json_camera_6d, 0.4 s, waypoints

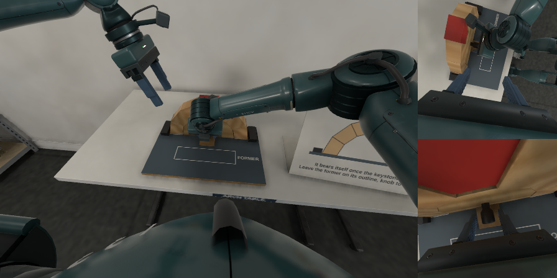R -7 -16 588, 4 25 97, 100 7 -6, 46. L -125 -123 400, 34 67 66, -8 72 -68, 72. Base. Camera 452, 0 -70 -72
{"right": {"position": [-0.007, -0.016, 0.588], "rotation": [0.079, -0.967, 0.243, 0.996, 0.066, -0.063], "gripper": 0.046}, "left": {"position": [-0.125, -0.123, 0.400], "rotation": [0.936, -0.180, -0.303, -0.082, 0.724, -0.685], "gripper": 0.072}, "base": [0.000, 0.000, 0.000]}

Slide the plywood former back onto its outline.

{"right": {"position": [-0.006, -0.012, 0.606], "rotation": [0.079, -0.967, 0.242, 0.996, 0.066, -0.062], "gripper": 0.046}, "left": {"position": [-0.125, -0.123, 0.400], "rotation": [0.936, -0.180, -0.303, -0.083, 0.724, -0.685], "gripper": 0.072}, "base": [0.000, 0.000, 0.000]}
